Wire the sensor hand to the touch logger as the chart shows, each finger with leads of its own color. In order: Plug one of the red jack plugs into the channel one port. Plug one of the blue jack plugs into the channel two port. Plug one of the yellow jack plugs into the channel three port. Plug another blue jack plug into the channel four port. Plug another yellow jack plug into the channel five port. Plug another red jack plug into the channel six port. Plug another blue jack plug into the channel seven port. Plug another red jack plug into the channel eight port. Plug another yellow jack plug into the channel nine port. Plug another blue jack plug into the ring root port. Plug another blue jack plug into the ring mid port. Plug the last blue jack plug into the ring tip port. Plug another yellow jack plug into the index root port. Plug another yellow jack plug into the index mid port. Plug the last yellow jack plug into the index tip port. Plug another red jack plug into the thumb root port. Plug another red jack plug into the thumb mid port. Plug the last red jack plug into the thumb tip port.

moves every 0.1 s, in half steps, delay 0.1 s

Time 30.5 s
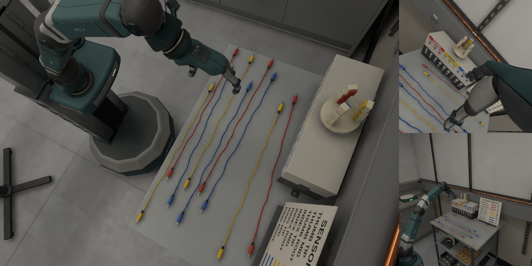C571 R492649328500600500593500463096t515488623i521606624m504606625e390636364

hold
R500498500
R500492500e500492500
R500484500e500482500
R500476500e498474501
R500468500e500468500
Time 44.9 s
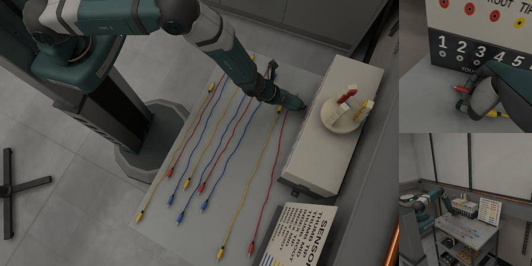C571 R559739351529589536577500437000t518535605i519557606m506543572e475618354

Rt500509496i501492497m500500497
Rt500507496i501493497m500500497
Rm500500497
Rm500500497
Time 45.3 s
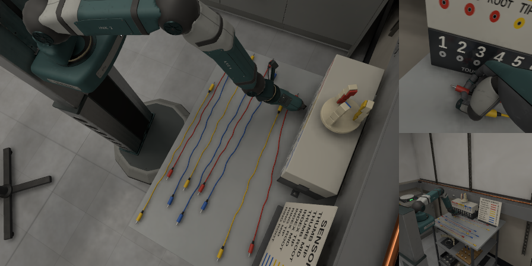C571 R559739351529589536577500437000t518535606i519557607m506543568e475618354

R500498500
R498484501m500500497
R497468502503502500500
R495446506512510503500
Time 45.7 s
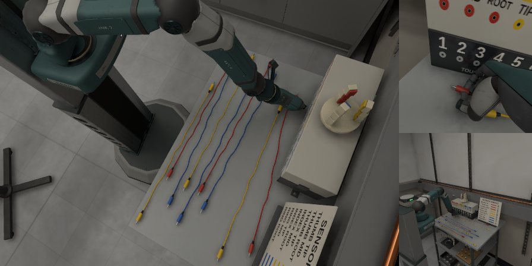C571 R559738351529589536577500437000t518535605i519557607m506543565e475616354

R494432512521518505500m500501499
R492440516524524505500t500509496i501492496m500502499
R490458517526524506500t501511494i502490495
R490472517526526506500
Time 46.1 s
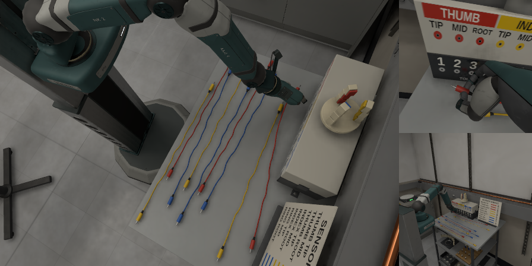C571 R557724354533583545567513427001t518535606i519557607m506545563e472602355

R491480519525526507500t500508496i501493497
R491484519525526507500
R491486519525526507500
R491490519523526508500
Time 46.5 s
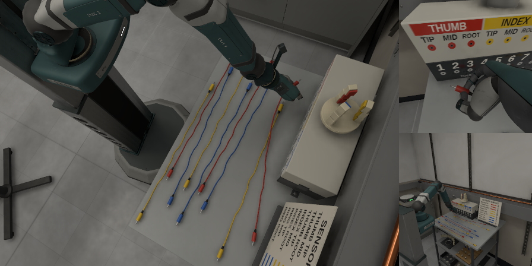C571 R555720357538577552553528420001t518535606i518557607m506545563e471599357

R493490517523526508500
R496492518523528508500
R496496518523528508500
R496496518522528506500
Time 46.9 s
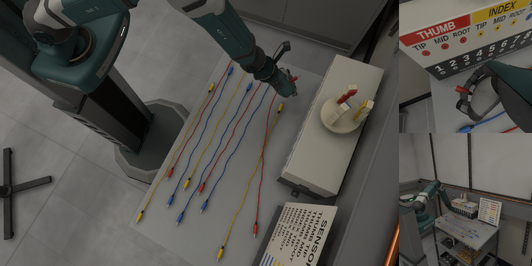C571 R554717362546568557531547418001t518535606i518557607m506545563e470596360

R497496520520528508500
R499498518521528509500
R501500519519528509500
R505500516519530509500
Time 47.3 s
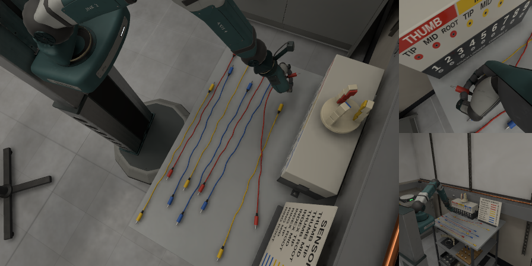C571 R554717366554562556511561422001t518535606i518557607m506545563e470595362

R506502515519530509500
R508506514519530509500
R512508513517530510500
R520514510517532510500
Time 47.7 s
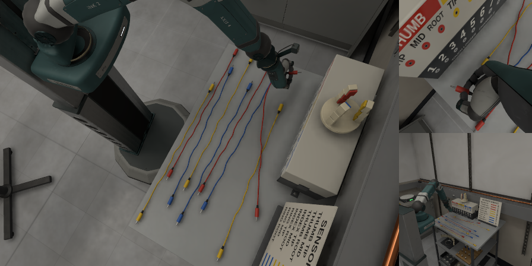C571 R556717369562559551489572431001t518535606i518557607m506545563e471597365

R528520504516532508500
R541530495513530508500t501509495i502492495
R551538488509524506500t501511494i502490494
R547534483505516504500t501509495i502492496
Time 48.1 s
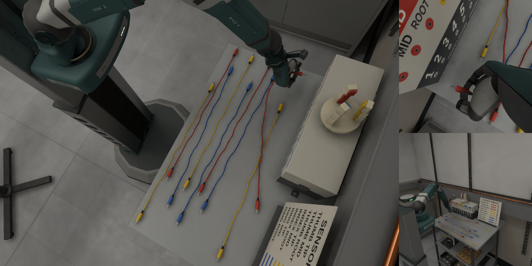C571 R563723369569558542470577444001t518535606i519557607m506545563e474608365

R535526484503508500500t501511494i502490495
R517512490502504499500t501513492i502488493
Rt501512493i501489494
Rt501508496i499492496m500500499
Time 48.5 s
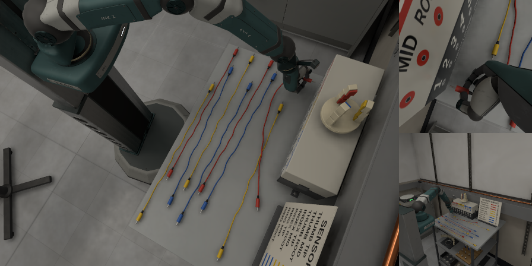C571 R570727367571558539466578447001t518535606i521557607m506545563e476615365

Ri498493496
hold
Rm500500501
R502500499
